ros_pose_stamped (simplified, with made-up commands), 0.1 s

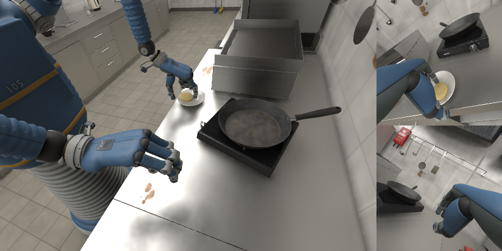R 773 -60 176, 59 17 -79, 76 23 61, 30, tips 26 46 198, 37 102 199, 8 103 199, -22 104 194. L 609 454 35, 4 1 -100, -96 -27 -4, 68, tips 27 -10 198, 27 -137 200, 11 -70 111, -18 -66 99. Camera 972 -291 640, -31 63 -72, 93 35 -10
right_pose: {position: {x: 0.7733, y: -0.0604, z: 0.1760}, orientation: {x: 0.565, y: 0.758, z: 0.259, w: 0.196}}
right_gripper: {position: 0.0304}
right_thumb: {thumb_x: 0.0262, thumb_y: 0.0463, thumb_z: 0.1977}
right_index: {index_x: 0.0367, index_y: 0.1025, index_z: 0.1993}
right_middle: {middle_x: 0.0075, middle_y: 0.1027, middle_z: 0.1995}
right_ring: {ring_x: -0.0222, ring_y: 0.1036, ring_z: 0.1938}
left_pose: {position: {x: 0.6087, y: 0.4538, z: 0.0347}, orientation: {x: -0.797, y: 0.604, z: -0.013, w: 0.018}}
left_gripper: {position: 0.0677}
left_thumb: {thumb_x: 0.0266, thumb_y: -0.0099, thumb_z: 0.1985}
left_index: {index_x: 0.0268, index_y: -0.1367, index_z: 0.1999}
left_middle: {middle_x: 0.0106, middle_y: -0.0702, middle_z: 0.1106}
left_ring: {ring_x: -0.0182, ring_y: -0.0655, ring_z: 0.0986}

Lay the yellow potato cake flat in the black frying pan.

right_pose: {position: {x: 0.7734, y: -0.0606, z: 0.1760}, orientation: {x: 0.566, y: 0.758, z: 0.259, w: 0.196}}
right_gripper: {position: 0.0303}
right_thumb: {thumb_x: 0.0264, thumb_y: 0.0459, thumb_z: 0.1978}
right_middle: {middle_x: 0.0076, middle_y: 0.1028, middle_z: 0.1995}
right_ring: {ring_x: -0.0222, ring_y: 0.1032, ring_z: 0.1937}
left_pose: {position: {x: 0.6055, y: 0.4529, z: 0.0347}, orientation: {x: -0.797, y: 0.604, z: -0.015, w: 0.019}}
left_gripper: {position: 0.0605}
left_thumb: {thumb_x: 0.0266, thumb_y: -0.0154, thumb_z: 0.1984}
left_index: {index_x: 0.0268, index_y: -0.1312, index_z: 0.1999}
left_middle: {middle_x: 0.0106, middle_y: -0.0702, middle_z: 0.1082}
left_ring: {ring_x: -0.0182, ring_y: -0.0662, ring_z: 0.0965}
